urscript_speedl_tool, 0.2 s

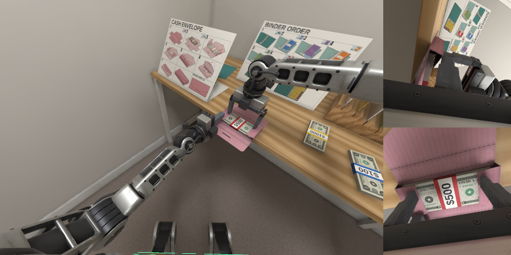R 209 391 394, 0 100 0, 70 0 -71, 110. L 123 387 407, 71 0 70, -5 -100 5, 0. Base. Camera 1201, 0 75 66, 100 0 0

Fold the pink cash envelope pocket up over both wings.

speedl(in_tool([-0.002, 0.000, 0.006, 0.00, 0.00, 0.00]), a=5) # right
rq_move(0) # right
speedl(in_tool([0.000, 0.000, 0.000, 0.00, 0.00, 0.00]), a=5) # left
rq_move(254) # left
set_base([0.000, 0.000, 0.00])
